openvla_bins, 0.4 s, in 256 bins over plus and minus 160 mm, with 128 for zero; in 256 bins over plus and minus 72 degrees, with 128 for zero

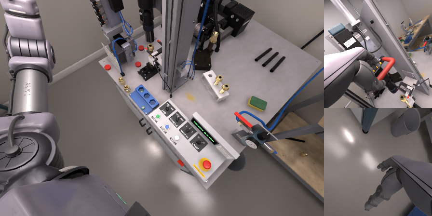R 221 796 808, -28 86 43, 51 -24 83, 96, tips 15 -12 123, 26 106 124, 5 106 125, -16 106 122, -40 102 103. L -172 -419 410, 40 28 87, -90 28 33, 40, tips 15 -19 124, 23 -74 125, 5 -75 125, -11 -40 66, -27 -38 59. Base. Head 40 68. Camera 1635, 0 -37 -93

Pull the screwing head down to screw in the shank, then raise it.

128 128 128 128 128 128 255 128 128 128 128 128 128 128 128 128 128 128 128 128 128 128 134 131 140 128 128 128 82 128 124 128 128 132 128 128 132 128 128 128 128 128 128 128 128 128 128 128 128
